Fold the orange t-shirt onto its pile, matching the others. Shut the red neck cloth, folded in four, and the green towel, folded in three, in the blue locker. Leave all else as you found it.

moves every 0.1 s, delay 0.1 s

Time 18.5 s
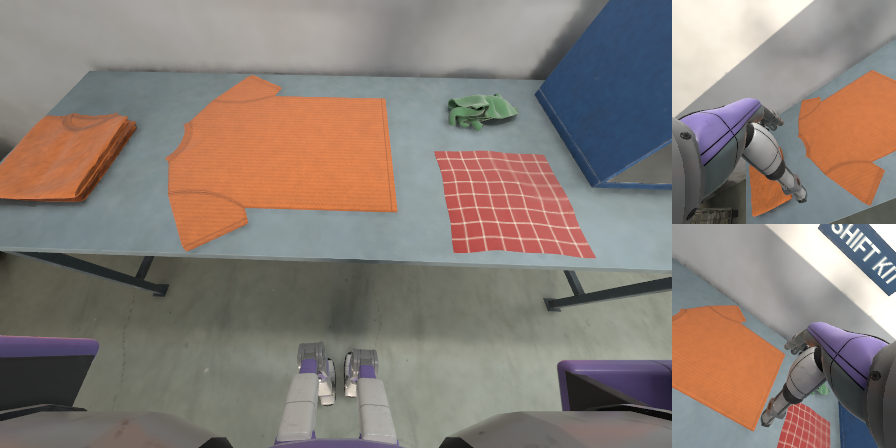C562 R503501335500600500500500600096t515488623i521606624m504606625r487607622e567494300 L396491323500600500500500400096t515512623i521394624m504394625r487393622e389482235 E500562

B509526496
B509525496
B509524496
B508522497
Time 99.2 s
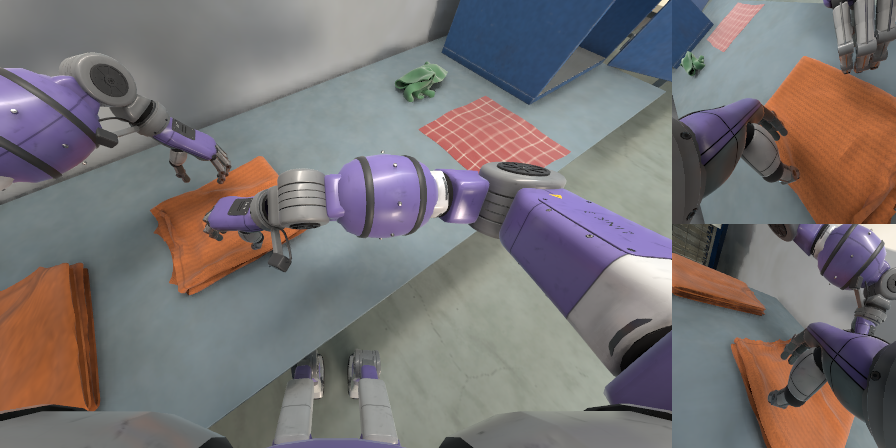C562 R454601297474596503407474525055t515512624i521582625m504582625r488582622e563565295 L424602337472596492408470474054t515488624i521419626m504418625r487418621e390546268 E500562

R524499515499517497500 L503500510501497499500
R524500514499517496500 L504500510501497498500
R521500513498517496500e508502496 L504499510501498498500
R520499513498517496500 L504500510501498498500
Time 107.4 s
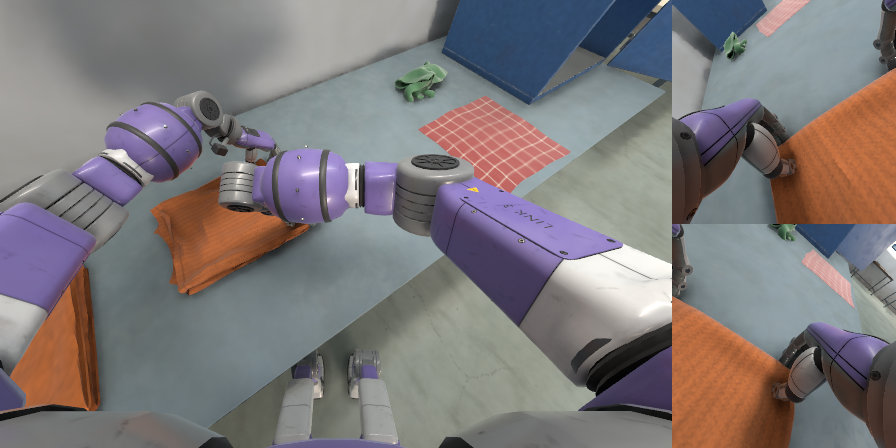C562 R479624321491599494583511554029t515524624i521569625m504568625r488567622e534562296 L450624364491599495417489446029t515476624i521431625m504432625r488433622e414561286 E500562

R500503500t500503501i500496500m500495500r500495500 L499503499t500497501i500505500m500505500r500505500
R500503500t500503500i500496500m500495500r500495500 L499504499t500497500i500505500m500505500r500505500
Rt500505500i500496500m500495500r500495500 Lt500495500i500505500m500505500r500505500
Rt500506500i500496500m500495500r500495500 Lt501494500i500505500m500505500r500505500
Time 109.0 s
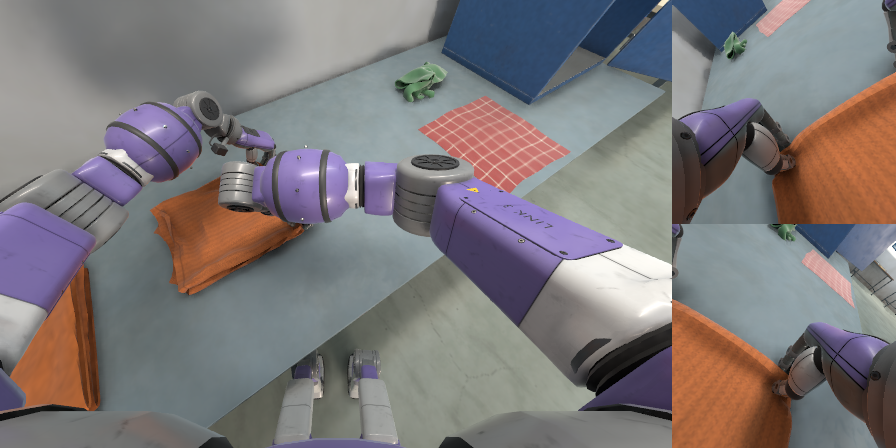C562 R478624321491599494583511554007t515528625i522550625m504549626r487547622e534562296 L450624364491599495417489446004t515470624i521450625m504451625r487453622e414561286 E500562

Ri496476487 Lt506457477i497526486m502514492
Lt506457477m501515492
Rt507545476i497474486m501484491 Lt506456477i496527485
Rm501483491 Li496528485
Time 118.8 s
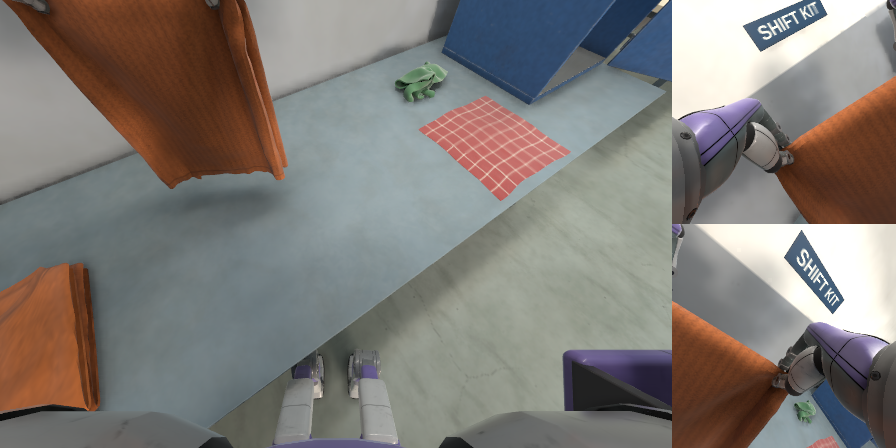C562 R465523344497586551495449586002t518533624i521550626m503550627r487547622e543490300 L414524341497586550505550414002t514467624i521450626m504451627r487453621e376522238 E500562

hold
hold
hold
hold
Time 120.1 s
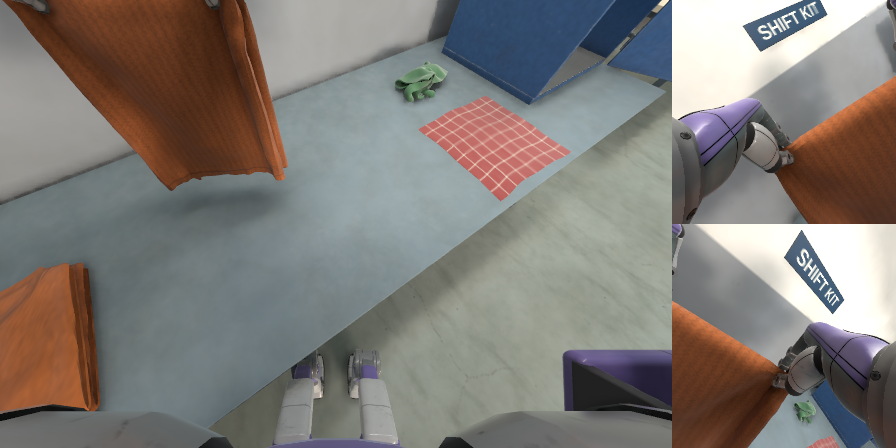C562 R465523344497586551495449586002t518533624i521550626m503550627r487547622e543490300 L414523341497587550505550414002t514467624i521450626m504451627r487453621e376522238 E500562

R509488503 L509487505502502501500
R511485504502502501500e509491496 L511484507502503501500
R512483504502502501500e509491496 L512483507502502500500
R512483503502502500500e509497499 L512483507502502500500
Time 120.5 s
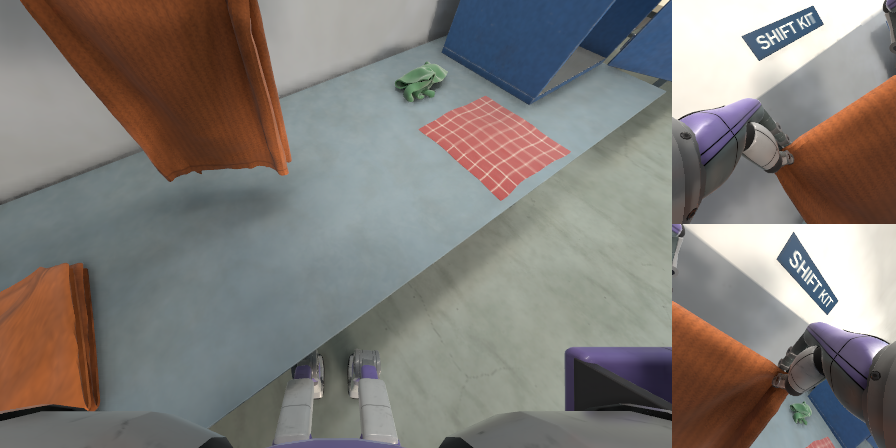C562 R469518345498585552497447585002t518533624i521551626m503550627r487547622e546488299 L418518344499586552502552414002t514467624i521450626m504451627r487453621e377527246 E500562

R510487503502502500500e506502501 L510486506502502500500
R507491502e504505502 L508490504502502500500e504501512
R503495501501501500500 L503495502
hold
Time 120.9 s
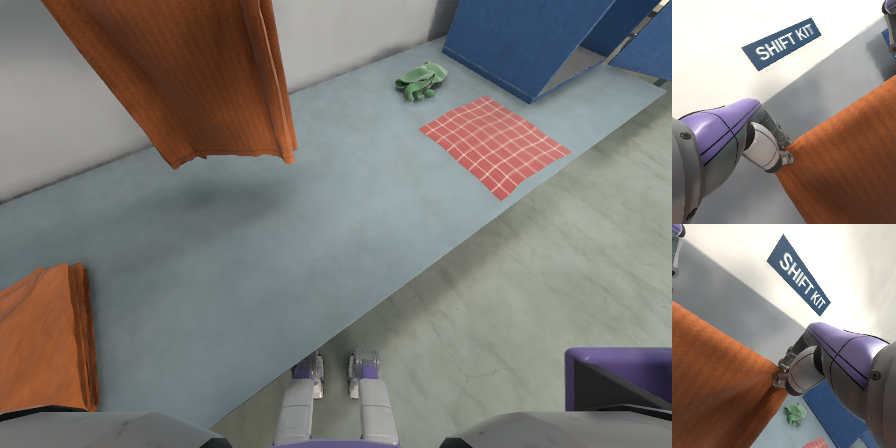C562 R473512346499584554499446584002t518533624i521551626m503550627r487547622e549487299 L422512346500584554500554416002t514467624i521450626m504451627r487453621e380529254 E500562

hold
hold
L501500500
hold
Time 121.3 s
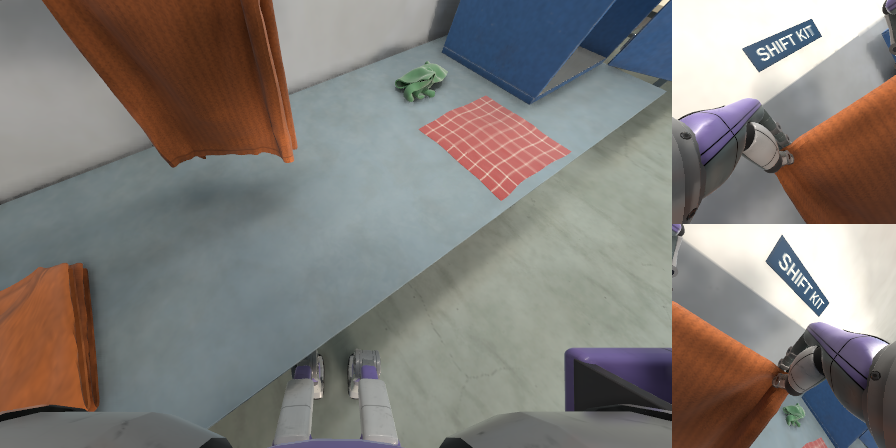C562 R473512346499584554500446584002t518533624i521551626m503550627r487547622e549487299 L422512346500584554500554416002t514467624i521450626m504451627r487453621e380529254 E500562

hold
hold
hold
Re500512506
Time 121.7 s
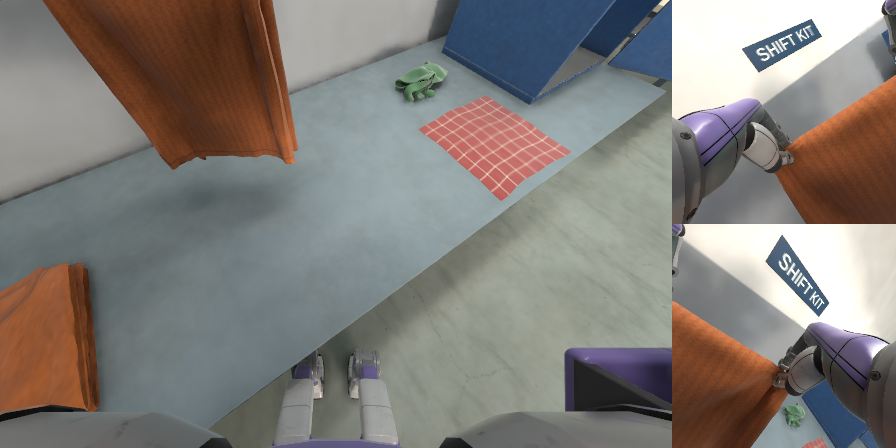C562 R473512346499584554500446584002t518533624i521551626m503550627r487547622e549488299 L422512346500584554500554416002t514467624i521450626m504451627r487453621e380529254 E500562

Re499519509
Re499516507
hold
hold
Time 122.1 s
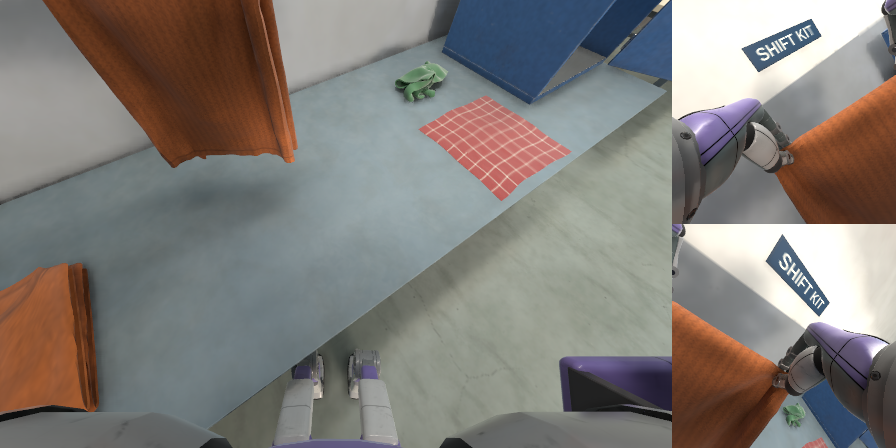C562 R473512346499584554500446584002t518533624i521551626m503550627r487547622e549493302 L422512346500584554500554416002t514467624i521450626m504451627r487453621e380529254 E500562

hold
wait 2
B499501501
B497504504
B494508508
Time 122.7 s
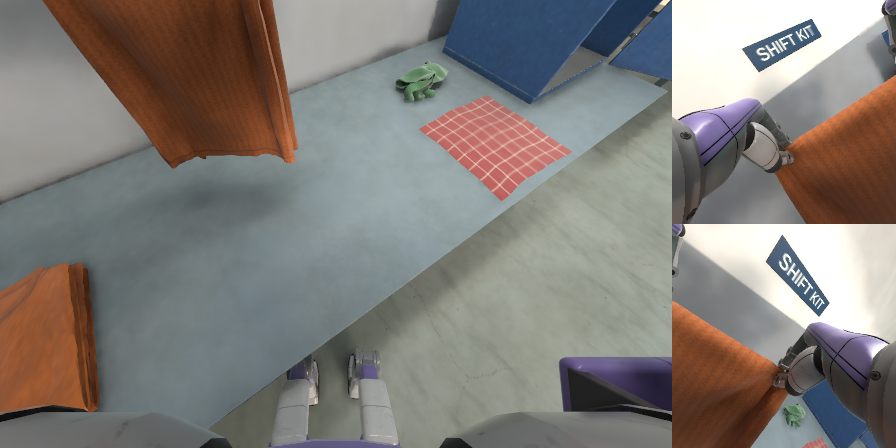C562 R473512346499584554500446584002t518533624i521551626m503550627r487547622e549493302 L422512346500584554500554416002t514467624i521450626m504451627r487453621e380529255 E500562

B491512513
B488516516
B484520519
B482523523
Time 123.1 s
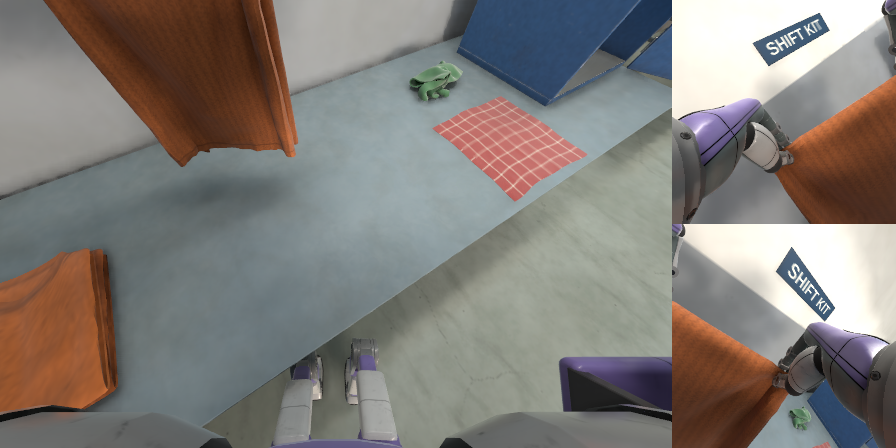C562 R473512346499584554500446584002t518534624i521551626m503550627r487547622e550493302 L422512346500584554500554416002t514467624i521450626m504451627r487453621e381529256 E500562

B479526526
B477528529
B476530530
B474532533
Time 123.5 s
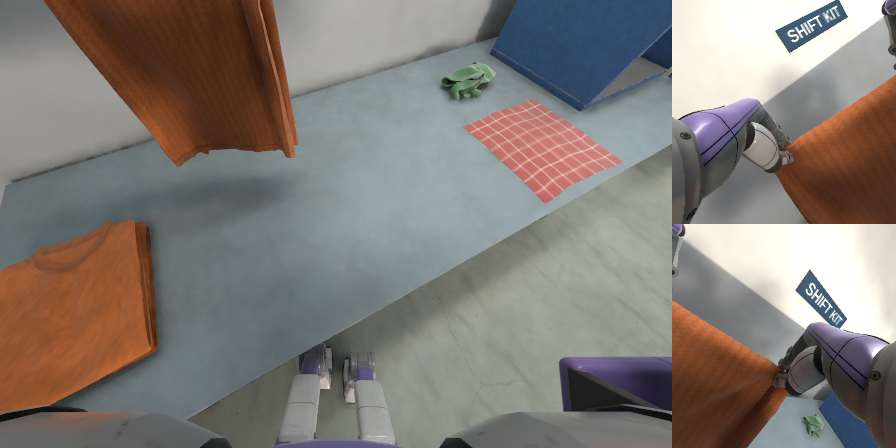C562 R473512346499584554500446584002t518534624i521551626m503550627r487547622e551493303 L422512346500584554500554416002t514467624i521450626m504451627r487453621e382529257 E500562

B472534535
L499500499 B470536537
B470537538
B470537538
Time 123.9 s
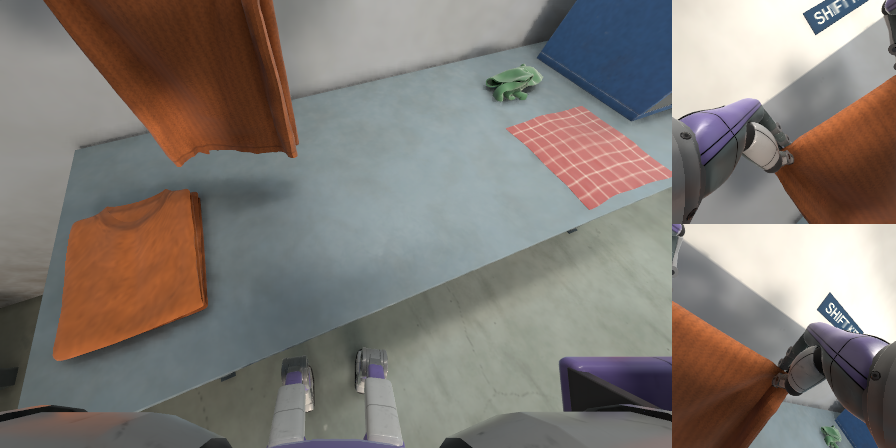C562 R473512346499584554500446584002t518534624i521551626m503550627r487547622e552493303 L422512346500584554500554416002t514467624i521450626m504451627r487453621e383529258 E500562

B469537538
B470537538
B470537538
B470536537
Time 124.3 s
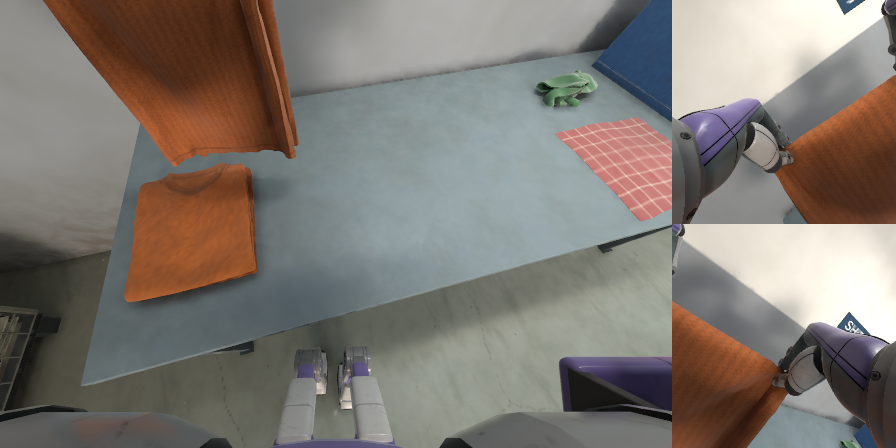C562 R473512346499584554500446584001t519534624i521551626m503549627r487547622e552493303 L422512346500584554499554416002t514467624i521450626m504450627r487453621e382529258 E500562

B471535535
B474533533
B476531531
B477528529
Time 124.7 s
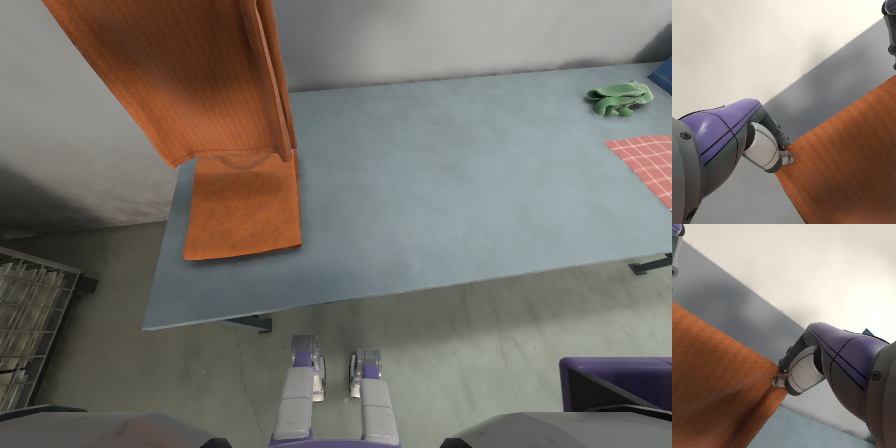C562 R473512346500584555500445584001t519534624i521551626m503549627r487547622e552493303 L422512346500584554500554416001t514466624i521450626m504450627r487454621e382529257 E500562

B479525526
B481523524
B484521521
B487517517
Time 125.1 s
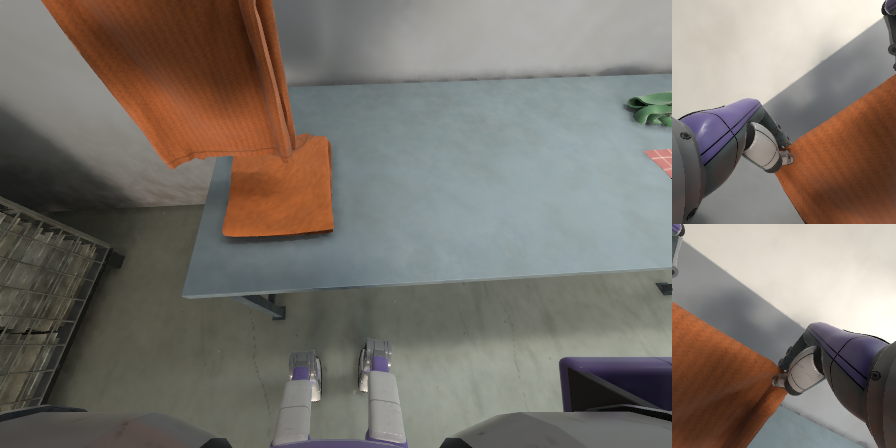C562 R473512346500584555500445584001t519534624i521551626m503549627r487547622e550493303 L422512346500584554500554416001t514466624i521450626m504450627r487454621e381529256 E500562

B490513513
B493509509
B496506506
hold
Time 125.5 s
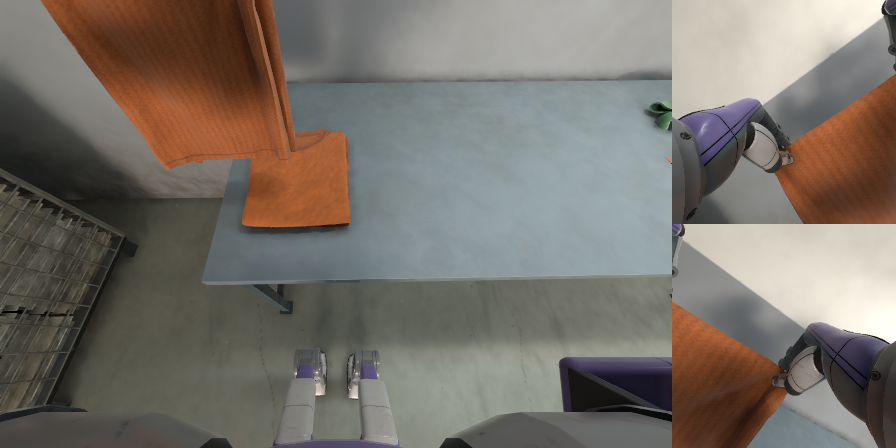C562 R473512346500584555500445584001t519534624i521551626m503549627r487547622e549493302 L422512346500584554499554416001t514466624i521450626m504450627r487454621e380529255 E500562

hold
hold
hold
hold
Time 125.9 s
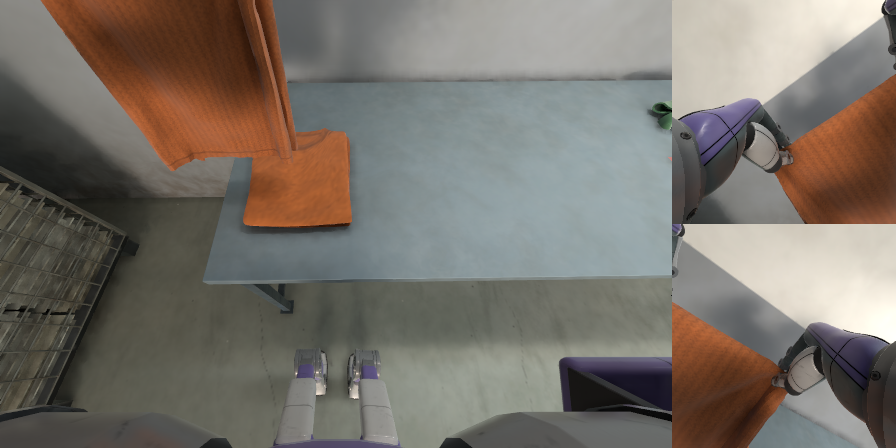C562 R473512346499584554500446584001t519534624i521551626m503549627r487547622e548493302 L422512346500584554499554416001t514466624i521450626m504450627r487454621e380529254 E500562

hold
hold
hold
hold
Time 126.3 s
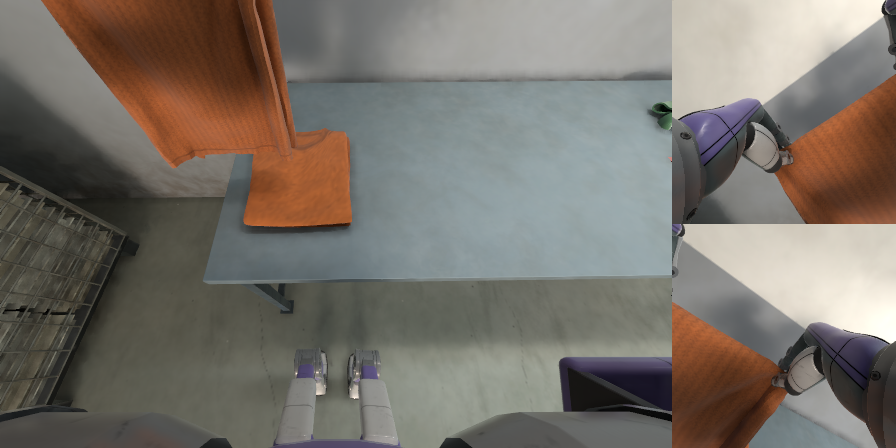C562 R473512346499584554500446584001t519534624i521551626m503549627r487547622e549493302 L422512346500584554500554416001t514466624i521450626m504450627r487454621e380529254 E500562

hold
hold
hold
hold
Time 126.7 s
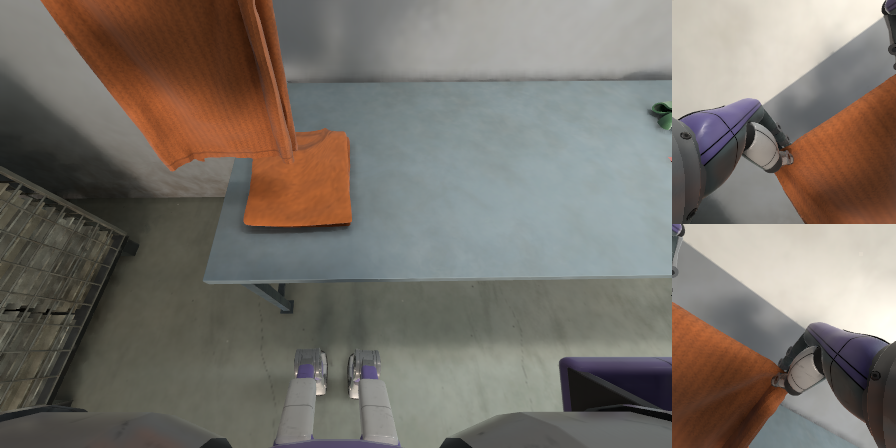C562 R473512346499584554500446584001t519534624i521551626m503549627r487547622e549493302 L422512346500584554500554416001t514466624i521450626m504450627r487454621e380529254 E500562

hold
hold
hold
hold
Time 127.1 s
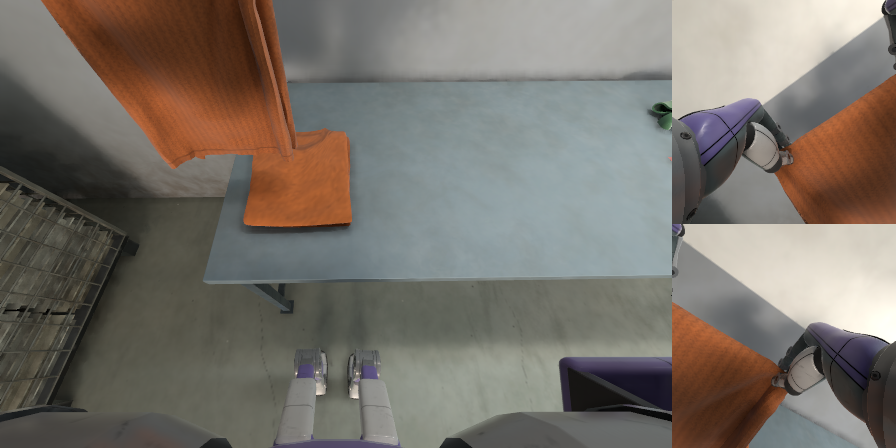C562 R473512346499584555500445584001t519534624i521551626m503549627r487547622e549493302 L422512346500584554500554416001t514467624i521450626m504450627r487454621e380529254 E500562

hold
hold
hold
hold
